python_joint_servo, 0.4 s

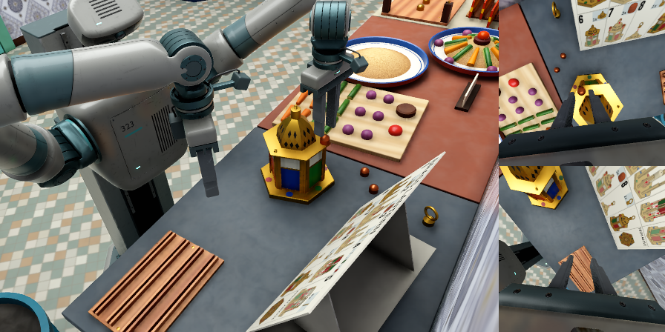R joints 145 26 -114 106 -42 83 12, 467 -96 240, 0 0 -100, 82 -58 0, 42. L joints 134 44 -109 110 -58 92 57, 507 238 182, 0 0 -100, -7 -100 0, 34. Torso joints 487. Base. Camera 939 -449 794, -53 52 -67, 75 66 -8
right.servo_j([2.534, 0.448, -1.985, 1.850, -0.738, 1.456, 0.209])
right.gripper.move(0.042)
left.servo_j([2.330, 0.776, -1.903, 1.918, -1.009, 1.607, 0.994])
left.gripper.move(0.034)
torso.move(0.487)
base.move(0.000, 0.000, 0.000)

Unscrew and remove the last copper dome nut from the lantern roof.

left.servo_j([2.298, 0.787, -1.911, 1.940, -1.031, 1.580, 0.993])
